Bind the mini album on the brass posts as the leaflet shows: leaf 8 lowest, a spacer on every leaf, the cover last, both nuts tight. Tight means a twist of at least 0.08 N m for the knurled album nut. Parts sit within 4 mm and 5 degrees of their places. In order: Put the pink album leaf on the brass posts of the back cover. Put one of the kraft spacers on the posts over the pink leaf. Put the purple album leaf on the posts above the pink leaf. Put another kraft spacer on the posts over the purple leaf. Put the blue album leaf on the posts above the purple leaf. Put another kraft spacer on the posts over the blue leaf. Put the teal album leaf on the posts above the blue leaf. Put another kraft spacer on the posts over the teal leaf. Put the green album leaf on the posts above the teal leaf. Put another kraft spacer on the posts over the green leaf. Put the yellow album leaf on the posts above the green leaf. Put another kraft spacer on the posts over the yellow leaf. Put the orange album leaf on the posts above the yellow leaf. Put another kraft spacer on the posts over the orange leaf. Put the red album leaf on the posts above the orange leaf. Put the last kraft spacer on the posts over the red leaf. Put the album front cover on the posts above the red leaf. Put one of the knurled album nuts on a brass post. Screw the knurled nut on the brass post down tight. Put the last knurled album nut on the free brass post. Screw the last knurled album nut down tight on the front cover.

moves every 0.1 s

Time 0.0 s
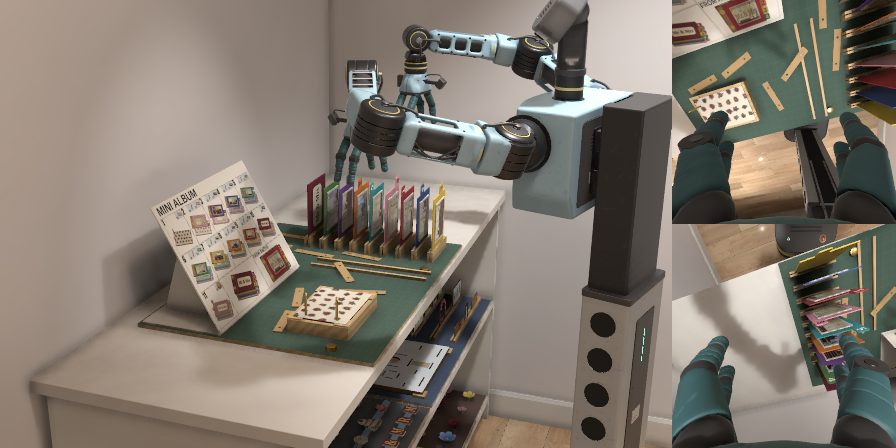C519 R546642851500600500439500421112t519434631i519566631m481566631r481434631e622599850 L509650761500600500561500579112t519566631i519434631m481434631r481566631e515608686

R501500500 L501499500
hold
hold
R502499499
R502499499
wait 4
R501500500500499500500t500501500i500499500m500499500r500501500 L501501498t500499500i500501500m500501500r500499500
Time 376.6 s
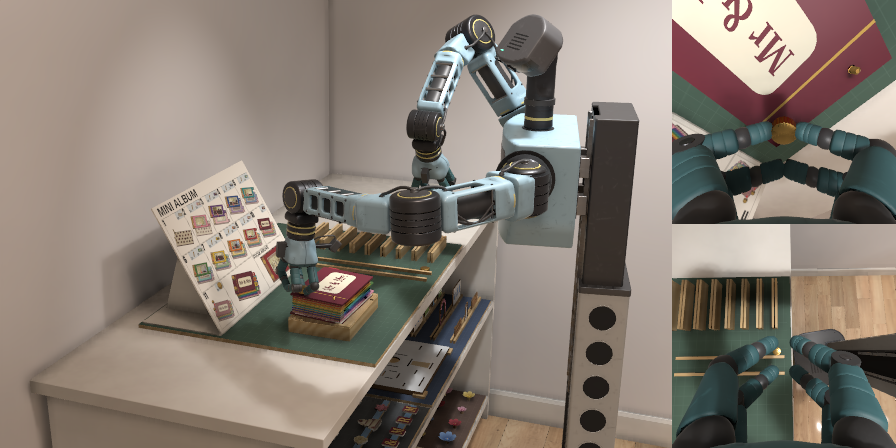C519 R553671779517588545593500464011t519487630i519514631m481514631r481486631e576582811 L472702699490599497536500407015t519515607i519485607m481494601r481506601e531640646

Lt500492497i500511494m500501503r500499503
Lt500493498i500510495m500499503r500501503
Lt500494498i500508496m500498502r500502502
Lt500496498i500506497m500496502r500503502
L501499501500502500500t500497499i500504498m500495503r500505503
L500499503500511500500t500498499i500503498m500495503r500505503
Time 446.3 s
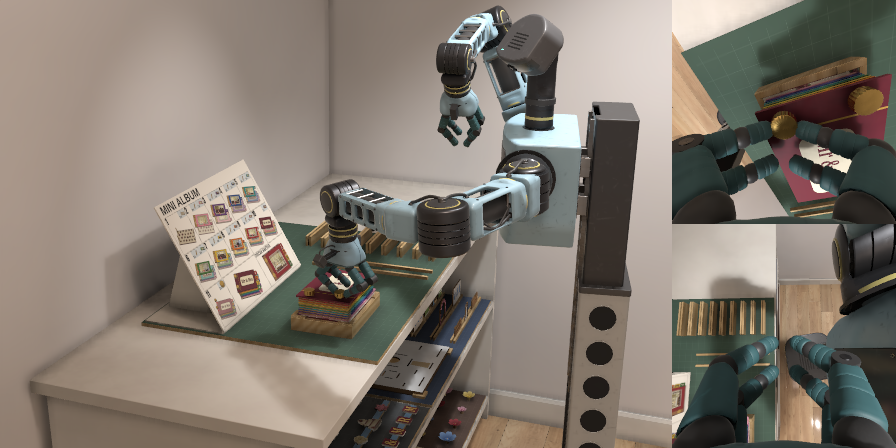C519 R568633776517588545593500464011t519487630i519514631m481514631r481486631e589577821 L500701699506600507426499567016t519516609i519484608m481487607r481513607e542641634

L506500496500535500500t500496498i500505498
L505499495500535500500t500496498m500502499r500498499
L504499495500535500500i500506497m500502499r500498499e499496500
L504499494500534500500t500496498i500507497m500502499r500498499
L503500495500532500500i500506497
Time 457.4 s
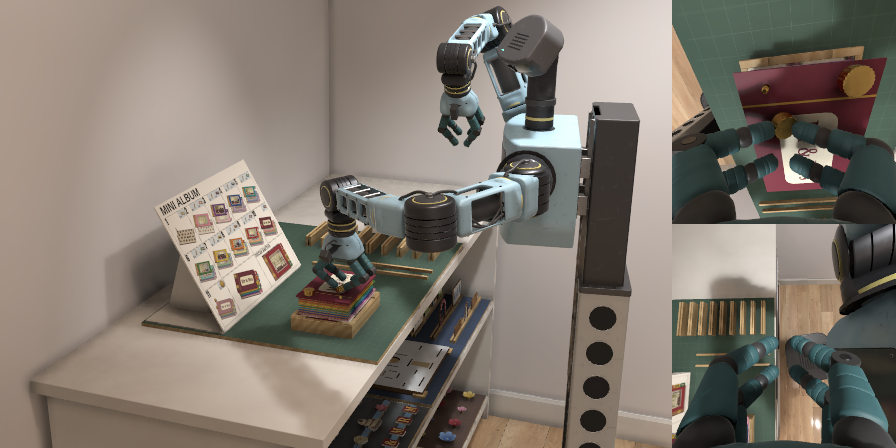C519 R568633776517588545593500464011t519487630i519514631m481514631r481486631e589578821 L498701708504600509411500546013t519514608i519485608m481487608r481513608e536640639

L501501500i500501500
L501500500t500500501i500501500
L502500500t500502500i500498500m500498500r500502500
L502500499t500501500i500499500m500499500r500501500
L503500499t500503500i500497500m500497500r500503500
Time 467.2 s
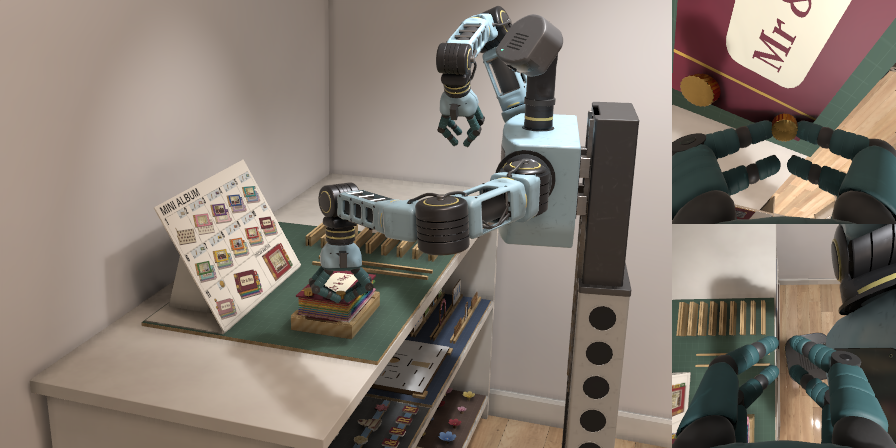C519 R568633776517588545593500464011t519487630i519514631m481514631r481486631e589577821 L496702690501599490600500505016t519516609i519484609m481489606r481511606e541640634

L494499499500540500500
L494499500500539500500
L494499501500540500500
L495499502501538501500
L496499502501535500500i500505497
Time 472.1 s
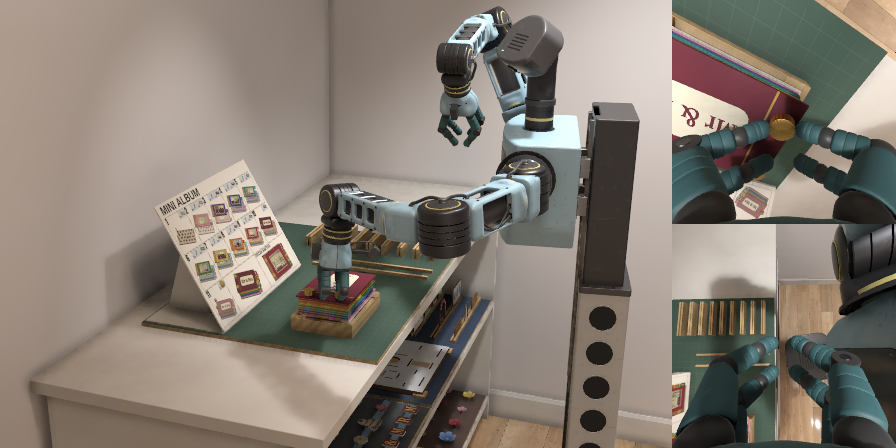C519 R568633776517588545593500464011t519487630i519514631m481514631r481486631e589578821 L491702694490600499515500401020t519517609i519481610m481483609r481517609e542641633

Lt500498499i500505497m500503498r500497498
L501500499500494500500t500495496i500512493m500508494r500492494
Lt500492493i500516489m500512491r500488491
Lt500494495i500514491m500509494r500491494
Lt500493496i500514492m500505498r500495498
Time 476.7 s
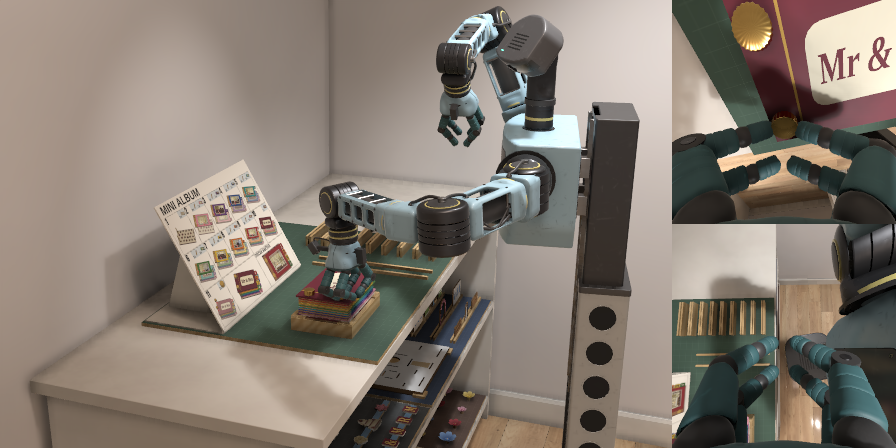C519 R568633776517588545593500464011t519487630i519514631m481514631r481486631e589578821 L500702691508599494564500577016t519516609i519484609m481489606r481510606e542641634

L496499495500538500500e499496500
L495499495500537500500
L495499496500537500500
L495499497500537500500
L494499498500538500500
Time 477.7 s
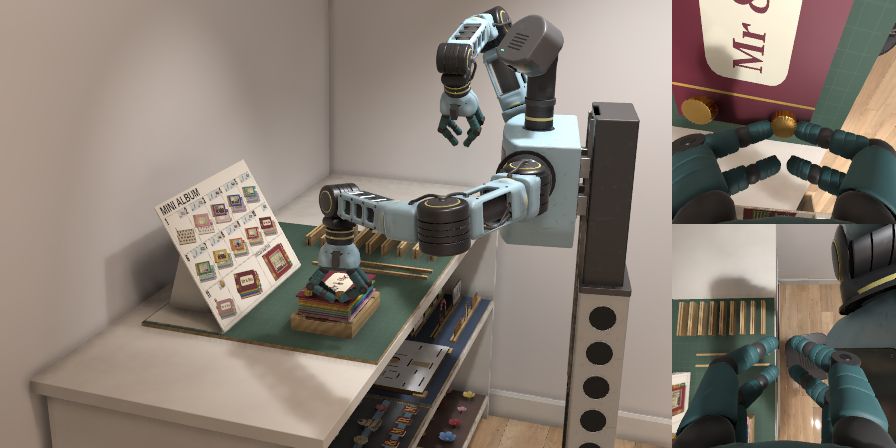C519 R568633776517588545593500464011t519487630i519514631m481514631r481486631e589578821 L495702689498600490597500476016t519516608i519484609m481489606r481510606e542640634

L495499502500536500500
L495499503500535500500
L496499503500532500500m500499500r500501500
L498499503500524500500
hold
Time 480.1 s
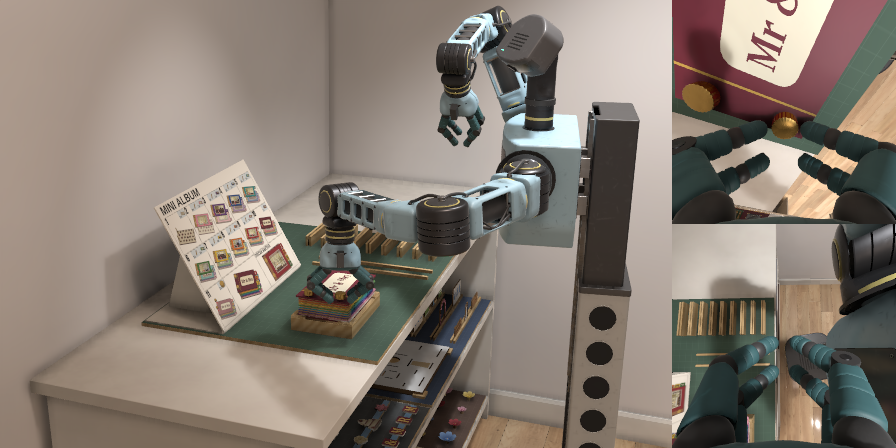C519 R568633776517588545593500464011t519487630i519514631m481514631r481486631e589577821 L497702690501600491599500512028t519522609i519478609m481478609r481521609e542640634

L513500505499428500500e498499501
L511499507500427500500
L510499509500427500500
L508499511500427500500
L506500512500428500500
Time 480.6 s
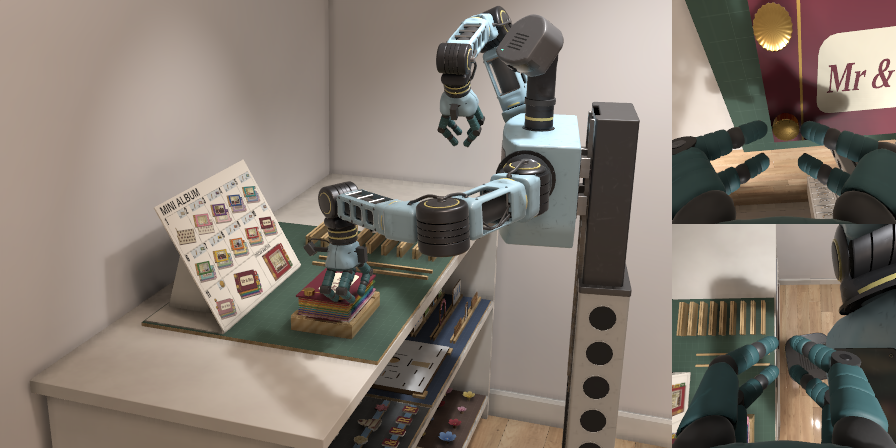C519 R568633776517588545593500464011t519487630i519514631m481514631r481486631e589578821 L501702693509600496537500593028t519522609i519478609m481478609r481522609e541641634

L503499513500428500500
L500499512500428500500e499499501
L498499512500427500500e500499500
L496499511500427500500e500499500
L494499510500427500500e500500500
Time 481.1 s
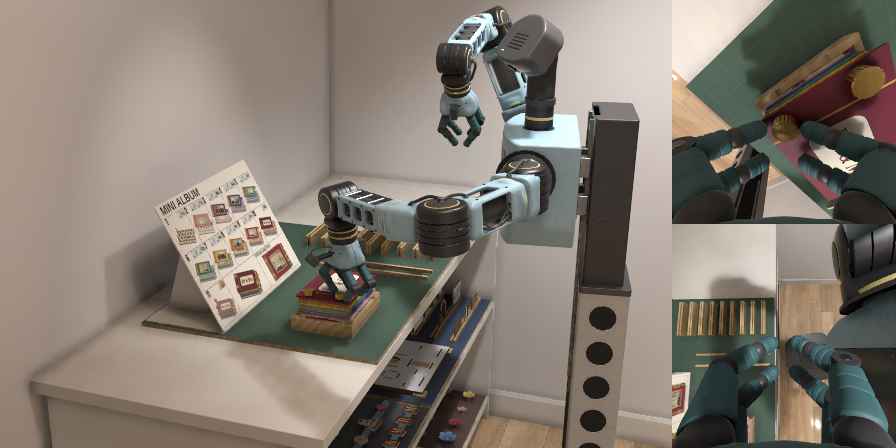C519 R568633776517588545593500464011t519487630i519514631m481514631r481486631e589577821 L500702698508600506436500576028t519522609i519478609m481478609r481522609e542641634

L492499508500428500500e500500500
L490499506500428500500e500500500
L489499503500427500500e500500500
L489499501500427500500e500500500
L490499498500427501500e500499500
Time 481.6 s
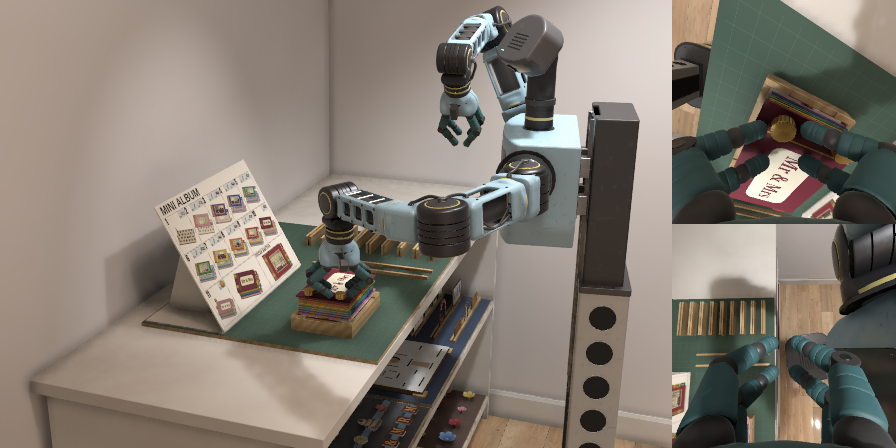C519 R568633776517588545593500464011t519487630i519514631m481514631r481486631e589577821 L495702700499600509402500480028t519522609i519478609m481478609r481522609e542641634

L491499496500428501500e500498500
L492499494500428500500
L493500492500428500500
L495500491500427500500
L497500490500430500500t500495501i500505500m500505500r500495500
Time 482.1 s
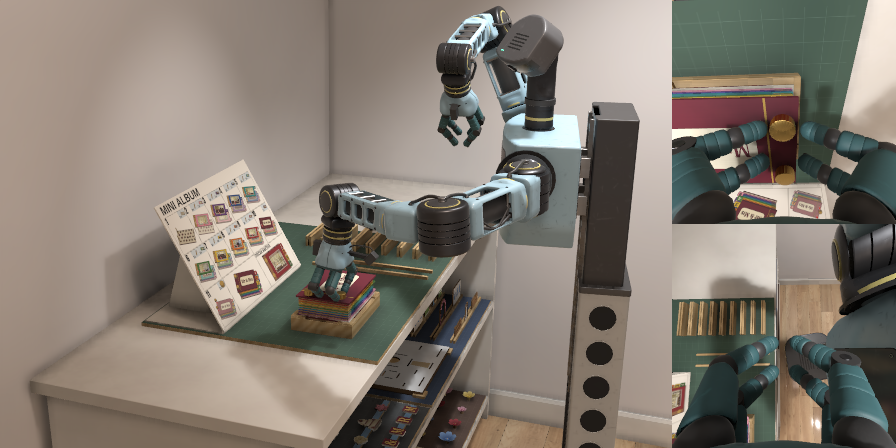C519 R568633776517588545593500464011t519487630i519514631m481514631r481486631e589578821 L491702696491600503471500404027t519522609i519478609m481478609r481521609e542641634

L500499491500439500500
L501499493500452500500t500495500i500505500m500505500r500495500
L502499496500471500500t500499500i500501500m500501500r500499500
L501500498t500497497i500506496m500505496r500495496
L501500500500496500500t500493494i500512491m500511492r500489492
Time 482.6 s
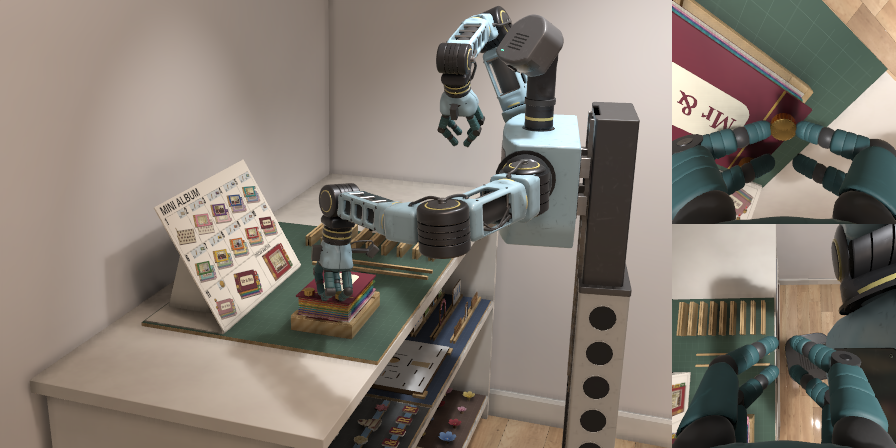C519 R568633776517588545593500464011t519487630i519514631m481514631r481486631e589578821 L491702694491600498524500403017t519516608i519483609m481485607r481515607e542641634

Lt500491493i500515489m500513490r500487490
Lt500493495i500513491m500509494r500492494
Lt500492496i500513492m500504499r500496499
Lt500493497i500511493m500500502r500500502
Lt500494498i500510495m500499503r500501503
L501498500500502500500t500495498i500509495m500498502r500502502
L501498502500510500500t500496498i500507496m500497502r500503502
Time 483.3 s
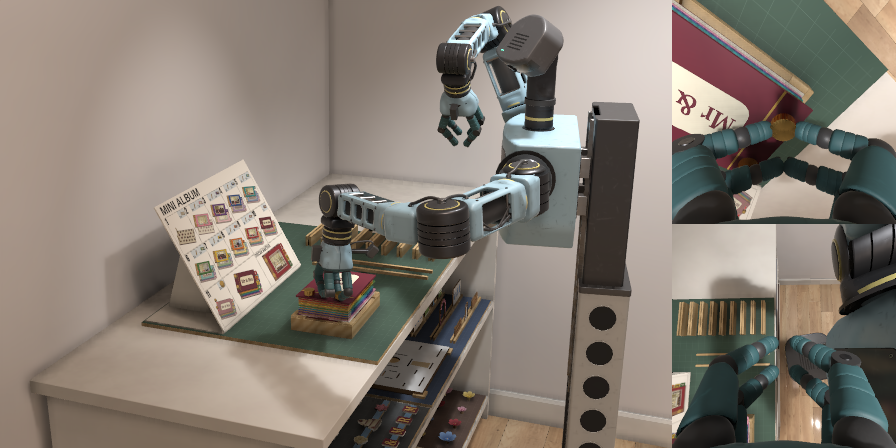C519 R568633776517588545593500464011t519487630i519514631m481514631r481486631e589578821 L491702694491600498524500403016t519515608i519483609m481493604r481508604e542641634

L501499503500520500500t500497499i500506497m500496502r500503502
L501499505500530500500t500498499i500505497m500496502r500504502
L501499506500537501500m500497502r500503502e499497501
L501499507500541501500t500498499i500505497
L502499507500542501500t500497499i500506497
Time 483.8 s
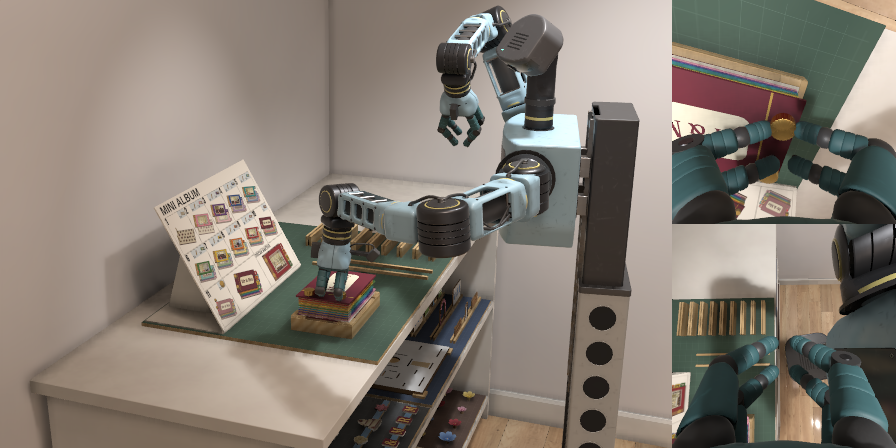C519 R568633776517588545593500464011t519487630i519514631m481514631r481486631e589577821 L491702696490600502482500402017t519516609i519483609m481488607r481512607e542641634

L504499507500542500500i500507496m500501499r500499499
L504499506500542500500
L505500506500542500500
L506500505500542500500i500506496
L506499504500542500500m500499501r500501501
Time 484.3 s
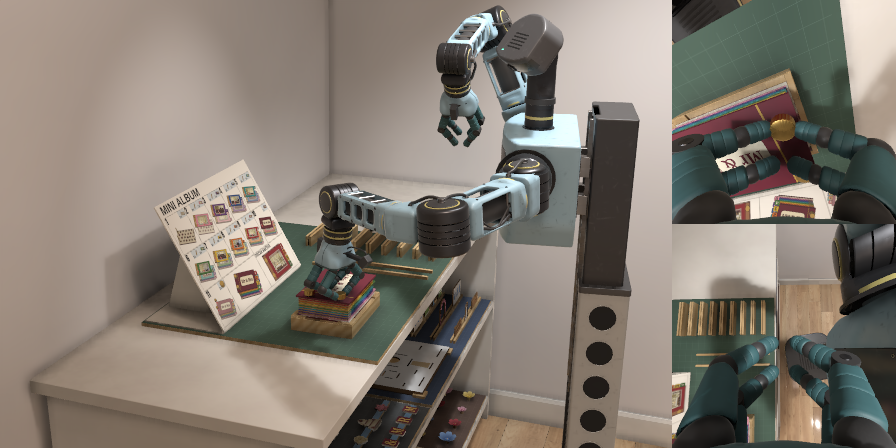C519 R568633776517588545593500464011t519487630i519514631m481514631r481486631e589577821 L492702699493600507428500431016t519515609i519483609m481489606r481511606e542641634

L507499503500541500500t500498499i500506497
L507499503500541500500i500505497
L508499502500541500500e499497500
L508499501500542500500
L508499500500542500500
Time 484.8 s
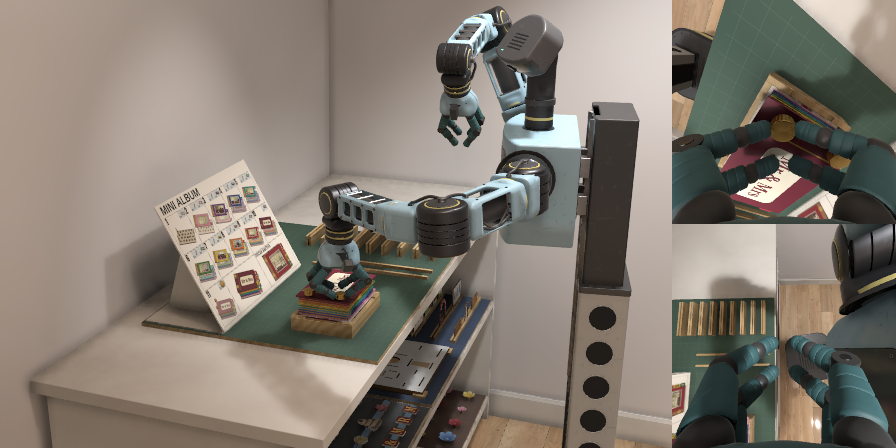C519 R568633776517588545593500464011t519487630i519514631m481514631r481486631e589578821 L495702700498600509401500485017t519515609i519483609m481488607r481512607e542641634

L508499499500542500500
L508499499500541500500
L508499498500541500500
L507499497501541500500
L507499496500541500500
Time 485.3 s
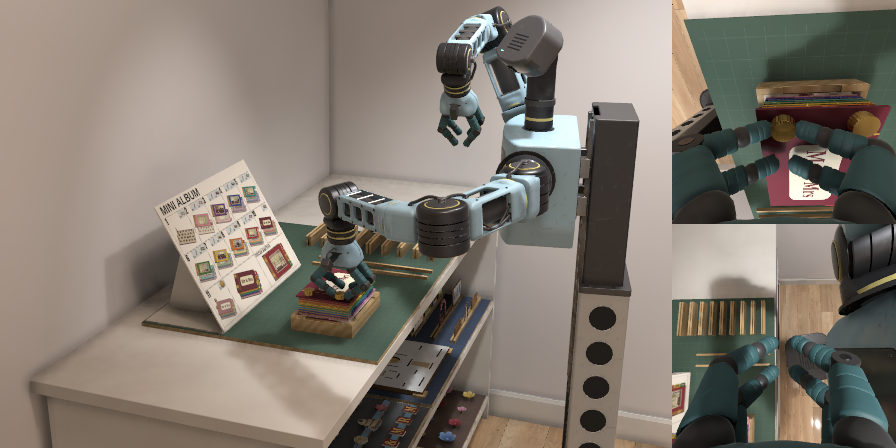C519 R568633776517588545593500464011t519487630i519514631m481514631r481486631e589578821 L498702699504600509411500545017t519516609i519483609m481488607r481512607e542641634

L506499495500541500500
L506499495500542500500
L505500494500542500500e499496500
L505500493500541500500e499496501
L504499493500541500500
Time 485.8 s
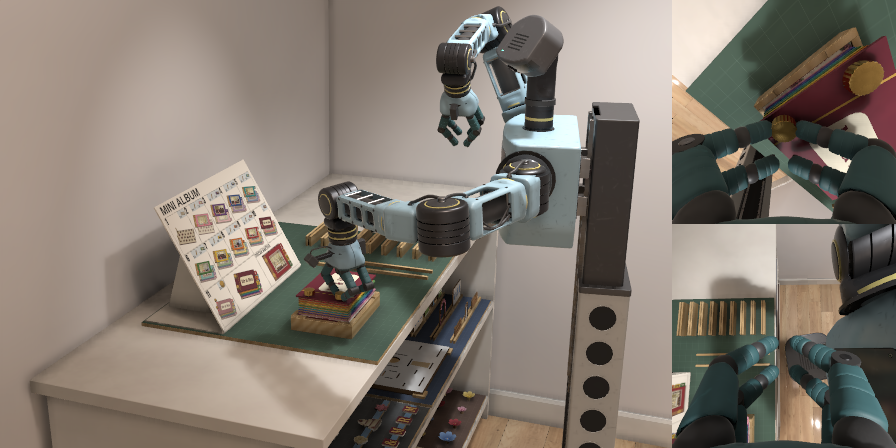C519 R568633776517588545593500464011t519487630i519514631m481514631r481486631e589578821 L500702697508600505453500588017t519516609i519483609m481488607r481512607e542640634

L503499493500541500500
L502499493500541500500
L501499492500541500500
L500499492500541500500t500496498
L499499492499541500500
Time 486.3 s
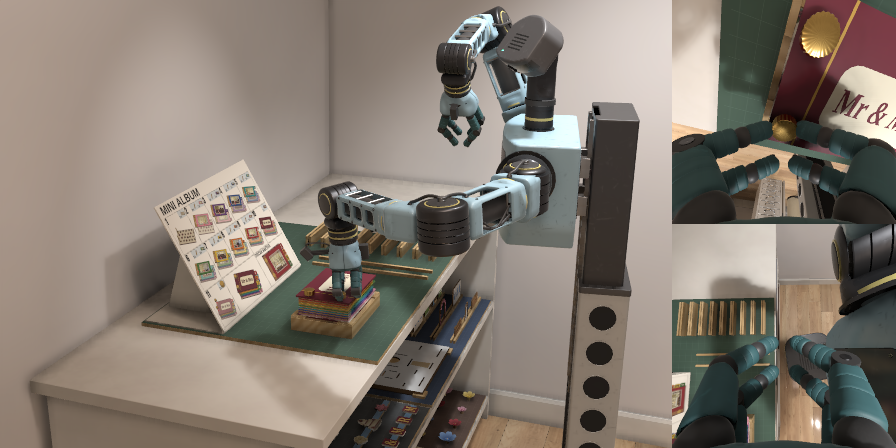C519 R568633776517588545593500464011t519487630i519514631m481514631r481486631e589578821 L501702694510600499513499599017t519517610i519484609m481488607r481512607e541641634

L499500493499541500500
L498500493500541500500
L497499494500541500500
L496499494500540500500
L495499495500540501500
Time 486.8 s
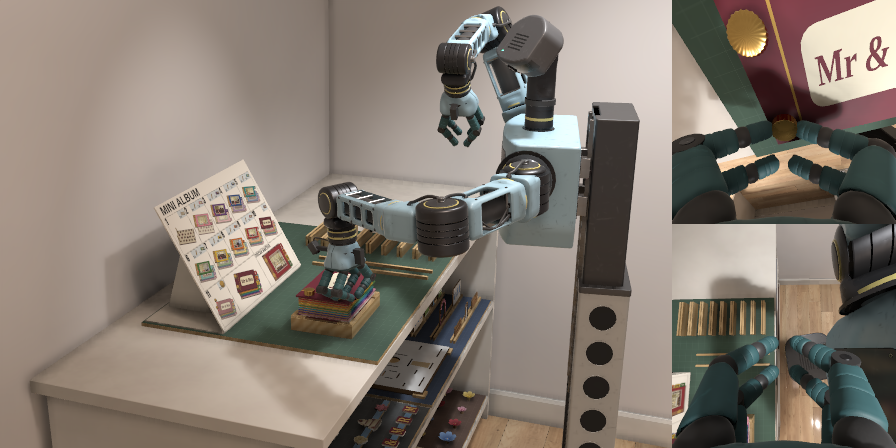C519 R568633776517588545593500464011t519487630i519514631m481514631r481486631e589578821 L500702691508599493567500574016t519516610i519484609m481488607r481512607e541641634

L495499495500540501500e500495499
L495499496500541500500e500496500
L494499497500541500500
L494499498500541500500
L493499498500541500500
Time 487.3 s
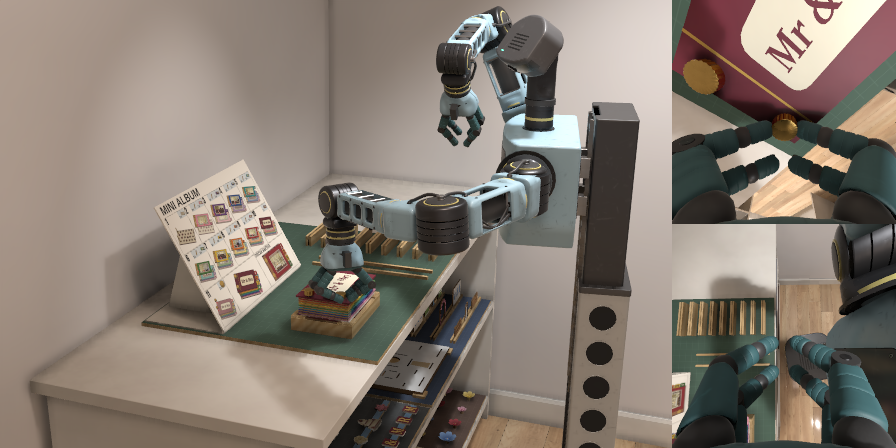C519 R568633776517588545593500464011t519487630i519514631m481514631r481486631e589578821 L497702690503600490598500522016t519516610i519484609m481488607r481512607e541640634

L493499499500541500500
L494499500500541501500
L494499501500541501500
L494499502500541500500
L495499503500539500500t500497497i500504498
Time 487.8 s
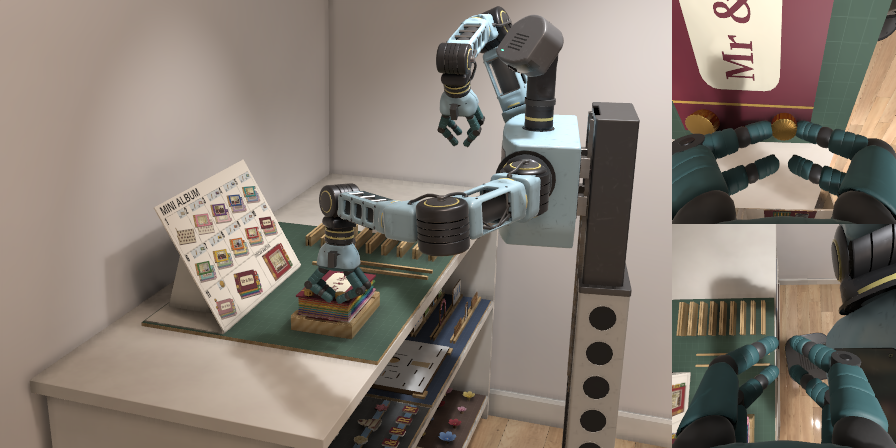C519 R568633776517588545593500464011t519487630i519514631m481514631r481486631e589578821 L494702690496599491592500462016t519516610i519483609m481488607r481512607e541640634

L496499503500534500500
L498499503500524500500i500503499
Lt500496498i500505498m500501500r500499500
L500499501t500496498i500506497m500502499r500498499
hold
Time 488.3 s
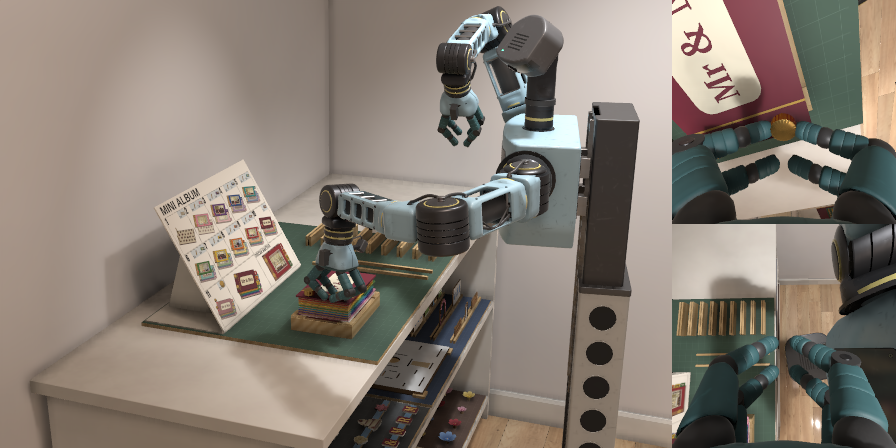C519 R568633776517588545593500464011t519487630i519514631m481514631r481486631e589578821 L493702691494599492575500434016t519516609i519483609m481489607r481511607e541640634

Lm500501499r500499499
Li500505497
Lt500497498m500499500r500501500
Lt500498499i500502499
Lt500501500i500499500m500499500r500500501
Lt500502500i500497500m500498500r500502500
Lt500504500i500496500m500496500r500504500
Lt500506500i500494500m500492501r500509501
Li500497500m500492502r500508502
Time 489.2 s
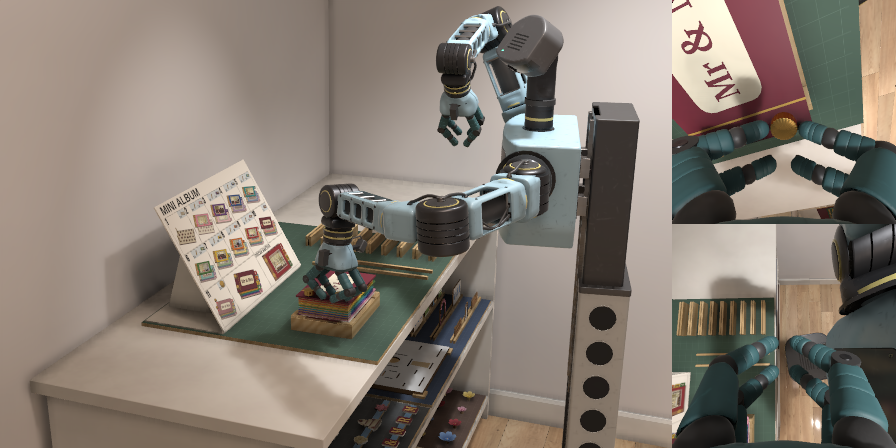C519 R568633776517588545593500464011t519487630i519514631m481514631r481486631e589578821 L492702691494600492575500434027t519521609i519478610m481484607r481516607e541640634

Lt500502500r500507502
Lm500496502
L503499500500491500500r500502501
L504499499500477500500r500501501e499497500
L507499498500459500500e499496500
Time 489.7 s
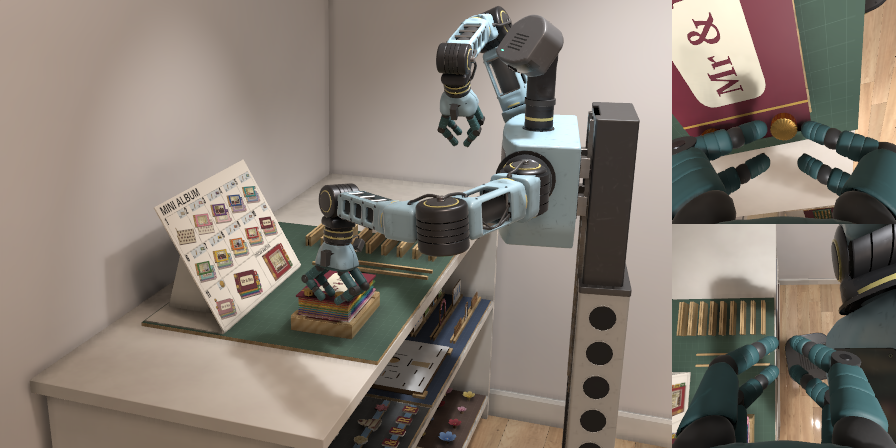C519 R568633776517588545593500464011t519487630i519514631m481514631r481486631e589578821 L493702690495600492585500447029t519522609i519478610m481479609r481521609e541640634

L510499497500444500500
L512499498500434500500
L512499500500429500500
L512499503500428500500
L512499505500428500500
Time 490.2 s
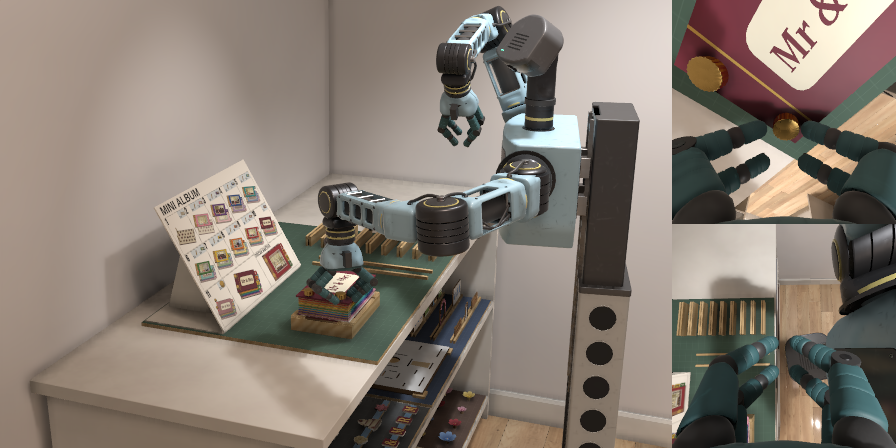C519 R568633776517588545593500464011t519487630i519514631m481514631r481486631e589578821 L498702690504600491591500541029t519522609i519478610m481479609r481522609e541640634

L511499508500428500500
L509499509500427500500e499498500
L506499511500427500500
L504499512500427500500
L502499512500427500500
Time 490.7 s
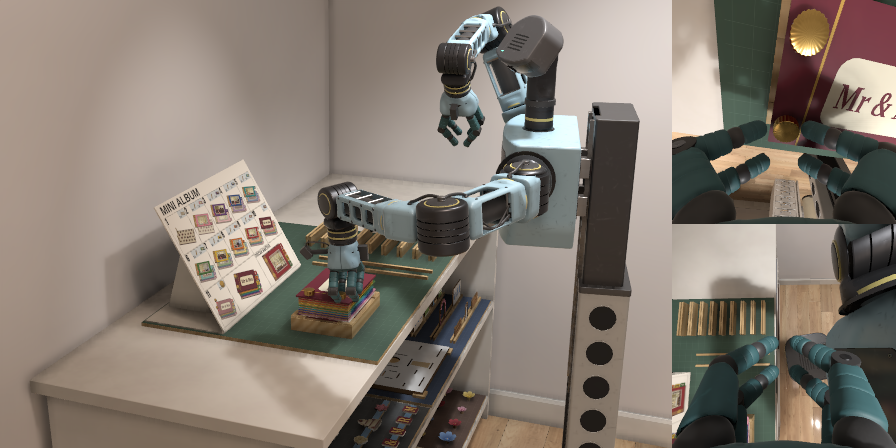C519 R568633776517588545593500464011t519487630i519514631m481514631r481486631e589578821 L501702694509600500508500600029t519522609i519478610m481479609r481522609e541640634

L500499512500427500500
L498499511500428499500
L495499511500428500500
L493499509500428500500e500499500
L491500507500427500500e500498500
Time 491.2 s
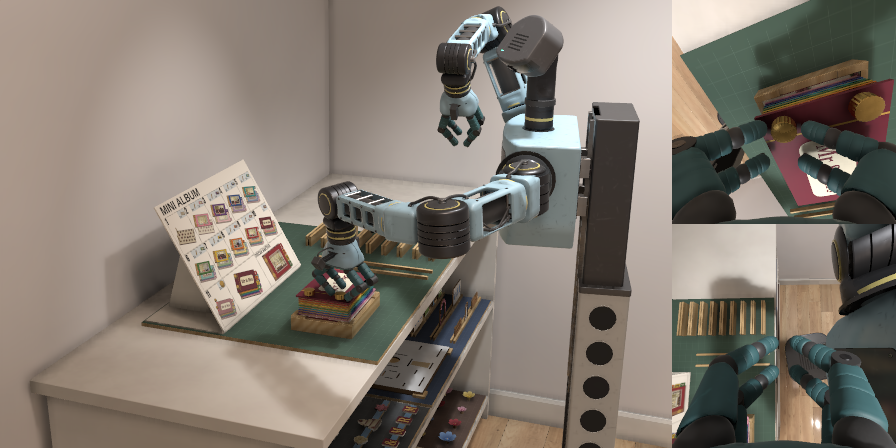C519 R568633776517588545593500464011t519487630i519514631m481514631r481486631e589578821 L498702699505600508416500554029t519522609i519478610m481479609r481522609e542641634

L491500505500427500500e500498500
L490499502500427500500e500499500
L489499500500428500500e500500500
L490499498500428500500e500498499
L491499495500427500500
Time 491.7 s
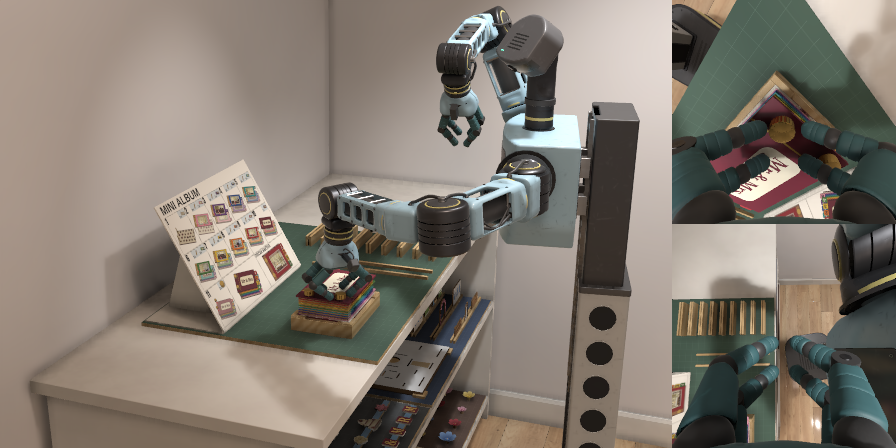C519 R568633776517588545593500464011t519487630i519514631m481514631r481486631e589578821 L493702699496600509412500452029t519522609i519478610m481479609r481522609e542641634

L492499493500427500500
L494499491500427500500
L496499490500428500500t500499500i500502500m500501500r500499500
L499500490500434500500t500495500i500505500m500505500r500495500
L500500492499443500500t500495500i500505500
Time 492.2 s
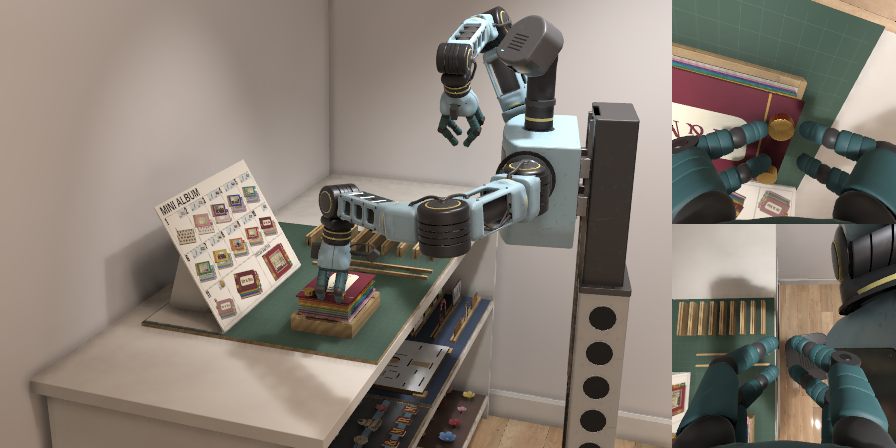C519 R568633776517588545593500464011t519487630i519514631m481514631r481486631e589578821 L491702695491600501497501400023t519520609i519480610m481481609r481519609e542641633

L501499495499459501500t500495500i500505500m500505500r500495500
L501499497t500499499i500503498m500502499r500498499
L501499499500491500500t500496496i500509494m500507495r500493495
Lt500493494i500513490m500511492r500489492
Lt500492494i500514490m500511492r500489492
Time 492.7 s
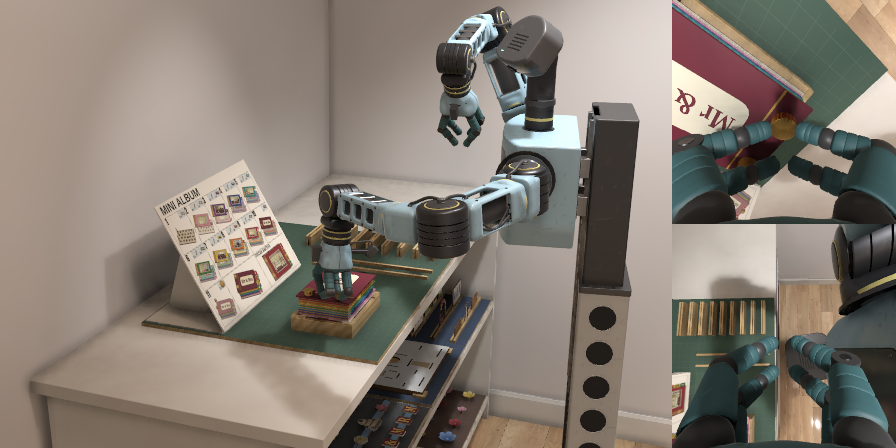C519 R568633776517588545593500464011t519487630i519514631m481514631r481486631e589578821 L491702694491600497525500403016t519516607i519483608m481491604r481509604e541641634

Lt500491495i500515490m500509495r500491495
Lt500491496i500514491m500504499r500496499
Lt500495499i500510495m500498503r500502503
L502499501500503500500t500498501i500505498m500494505r500506505
L502499502500511500500t500499500i500504498m500494504r500506504
L501500504500521500500m500495503r500505503
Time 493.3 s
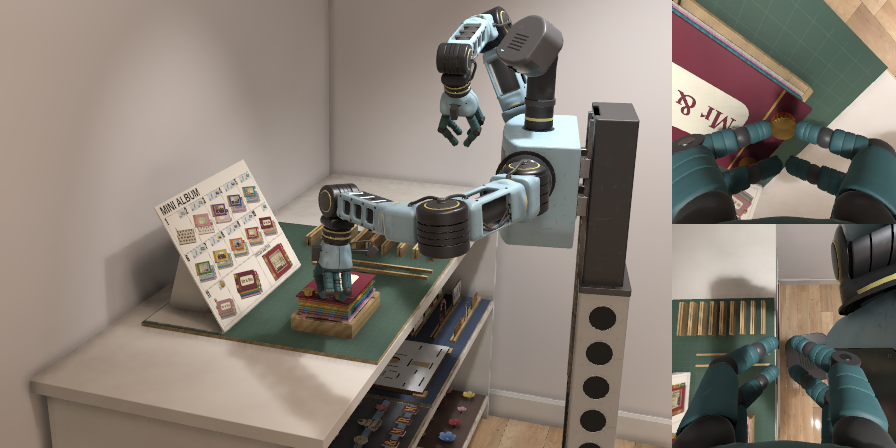C519 R568633776517588545593500464011t519487630i519514631m481514631r481486631e589578821 L491702694491600498521500402017t519516609i519483610m481490606r481510606e542641634

L501500505500530500500i500504498m500496502e500496499
L501500507500536501500m500498501
L502499507500539501500i500505497m500501500
L503499507500539500500t500497499i500507496m500502499r500498499
L503499507500539500500t500496498i500508495m500503498r500497498
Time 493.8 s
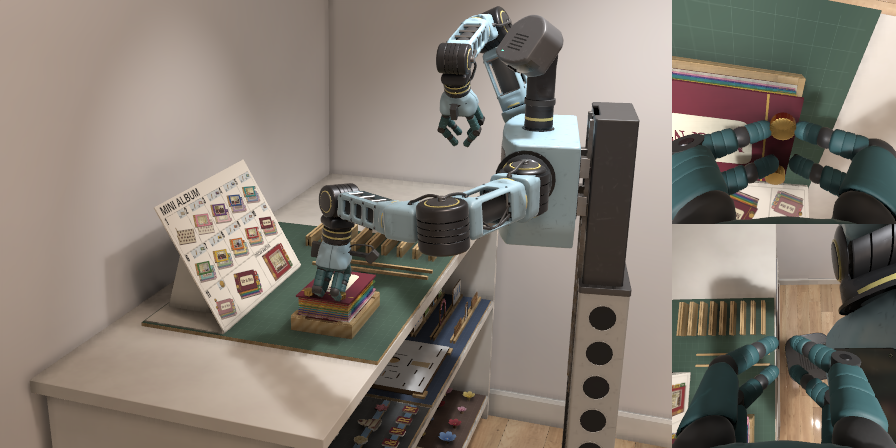C519 R568633776517588545593500464011t519487630i519514631m481514631r481486631e589578821 L491702696491600503472500404017t519516609i519483610m481488607r481513607e541640634

L504499506500539500500i500509495m500503498r500496498
L505499506500540500500i500508495r500498499
L506499505501540500500t500497498i500507496m500501500
L506499505501539500500m500499501r500501501
L507499504501539501500t500498499i500506497m500498501r500502501
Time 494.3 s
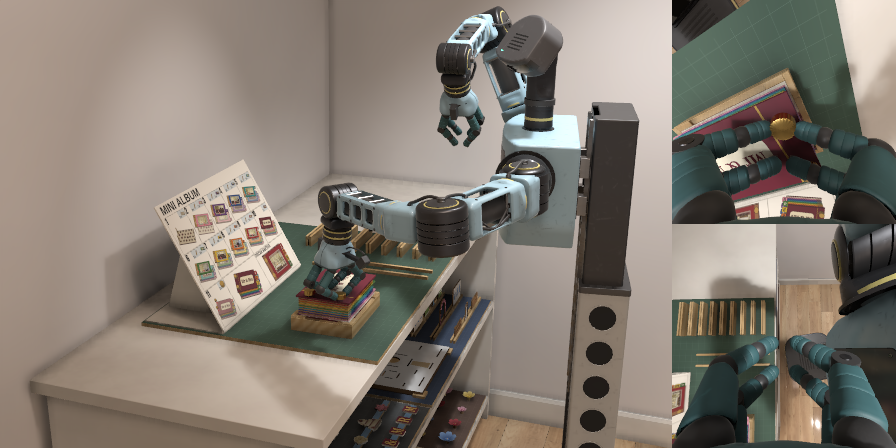C519 R568633776517588545593500464011t519487630i519514631m481514631r481486631e589578821 L492702699494600507423500436016t519515609i519483610m481490606r481510606e541641634

L507499503500539501500i500505497m500497501r500503501
L508499502500539500500
L508500501500539500500i500506497m500499501
L508500501500539500500t500497498i500507496m500501499r500499499e500496499
L508499500500539500500t500496498m500502499r500498499e500497500
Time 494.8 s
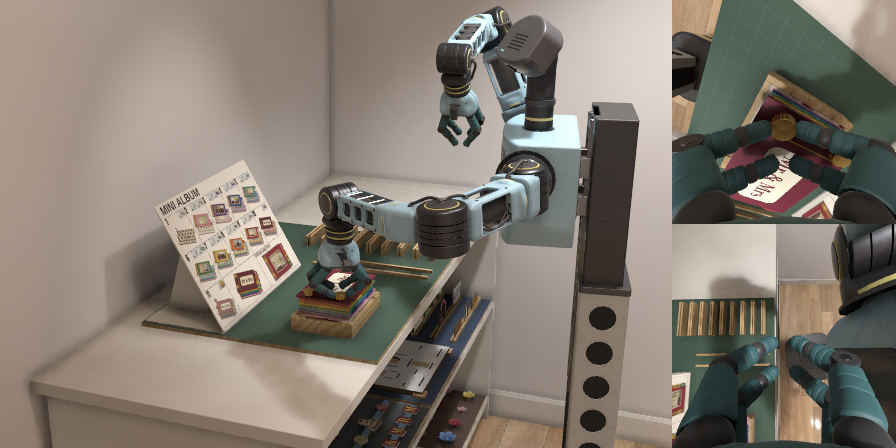C519 R568633776517588545593500464011t519487630i519514631m481514631r481486631e589578821 L495702700499600510401500488017t519516609i519483610m481488607r481512607e542641634

L508499499500539500500i500508496e500499500
L508499498500539500500
L508499497500538500500i500507496
L507499496500538500500t500497498i500506496
L507499495500538500500m500499500r500501500
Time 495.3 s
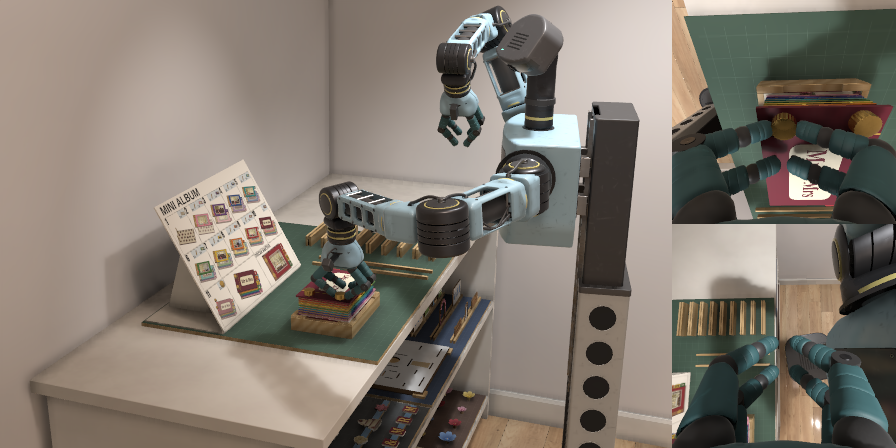C519 R568633776517588545593500464011t519487630i519514631m481514631r481486631e589577821 L498702700504600508410500544017t519516609i519483610m481490606r481511606e542641634

L507499495500538500500i500505497m500499501r500501501
L506499494501538500500
L505499494501538500500t500495497i500506496m500501500r500499500
L504499493500538500500e499496500
L504499493500538500500
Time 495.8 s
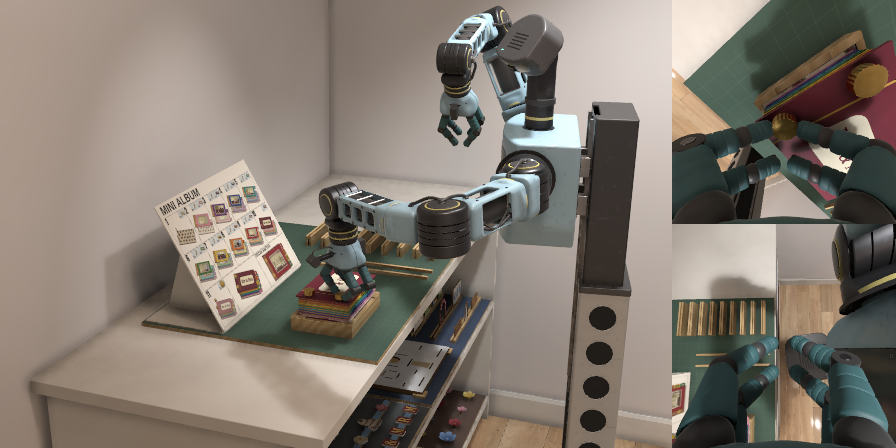C519 R568633776517588545593500464011t519487630i519514631m481514631r481486631e589577821 L501702698508599505448500585016t519517609i519484609m481489606r481511606e542641634

L503499492500539500500
L502499492500539500500
L501500492500538500500t500496498i500505497m500499500r500501500
L500499492500538500500
L500499492500538500500i500504498
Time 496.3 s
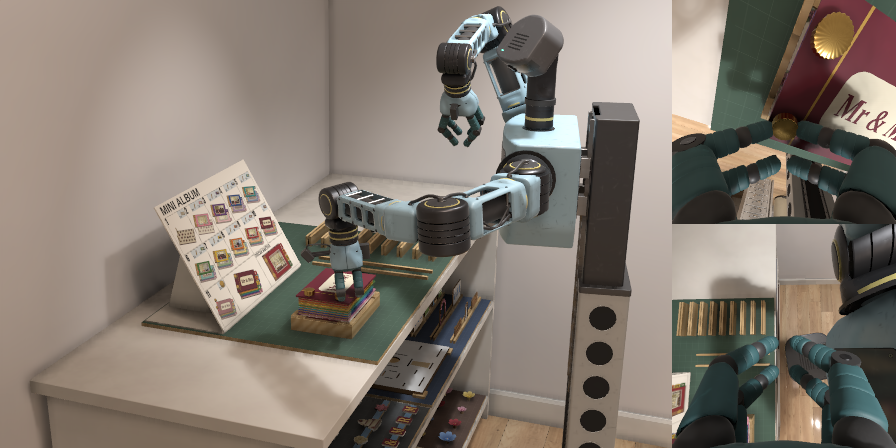C519 R568633776517588545593500464011t519487630i519514631m481514631r481486631e589578821 L501702695510599500502500600016t519517609i519484609m481489606r481511606e542641634

L499499492500538500500
L498500493500538500500t500495497i500505497m500501499r500499499
L497499493500538500500
L497499493500538501500
L496499494500538501500
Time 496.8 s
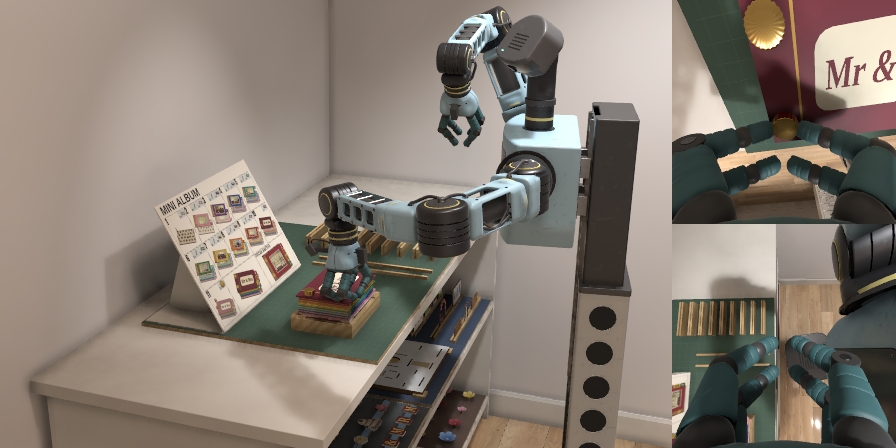C519 R568633776517588545593500464011t519487630i519514631m481514631r481486631e589578821 L501702692509599494556500583016t519517609i519484609m481490606r481510606e541641634

L495499494500538500500e500496499
L495499495500538500500
L494499496500538500500
L494499497500538500500
L494499497500538500500
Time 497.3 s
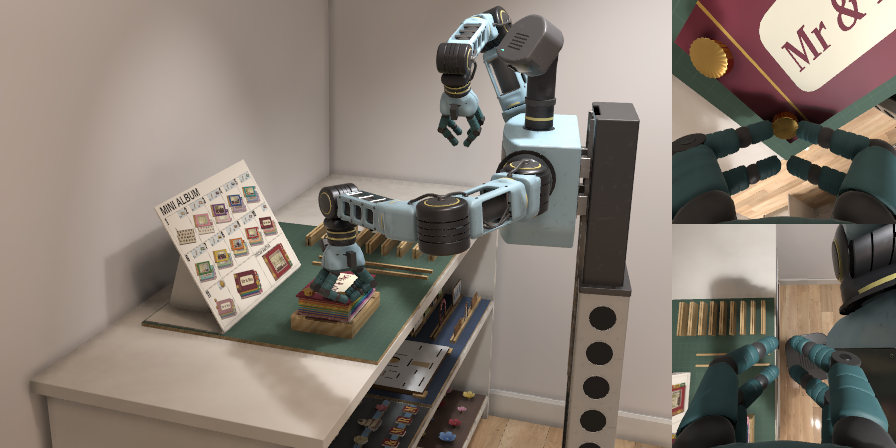C519 R568633776517588545593500464011t519487630i519514631m481514631r481486631e589577821 L498702690504599491592500540016t519517609i519484609m481490605r481510606e541640634

L494499498500538500500
L493499499500538500500
L494499500500538501500
L494499501501538500500
L494499502500538500500
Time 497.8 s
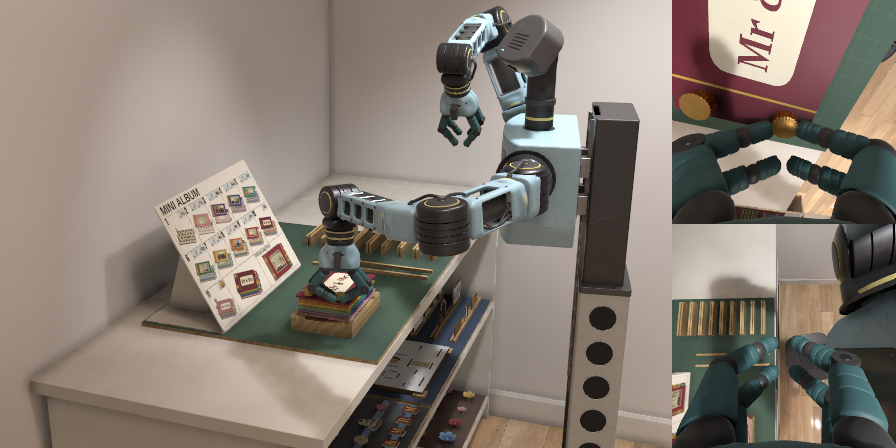C519 R568633776517588545593500464011t519487630i519514631m481514631r481486631e589577821 L495702689498599490599500484016t519516609i519484609m481490605r481510606e542640634

L494499502500538500500
L495499503500536500500i500504498
L496499504500533500500e499497500
L498499503500525500500
Lm500499501r500501501
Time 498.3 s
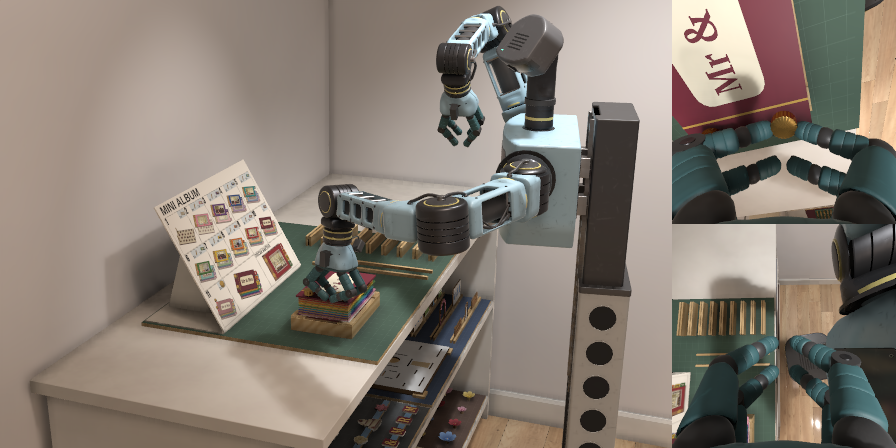C519 R568633776517588545593500464011t519487630i519514631m481514631r481486631e589578821 L493702690494600492579500438016t519516609i519484609m481490605r481510606e541640634

L500499501500506500500t500497498i500504499
L501499501t500498498i500502499m500497502r500503502
Lt500498499
Li500502499
Lt500499499
Lt500499500i500501500m500501500r500499500
Lt500501500i500499500m500500499r500500499
Lt500503500i500496500m500497500r500503500
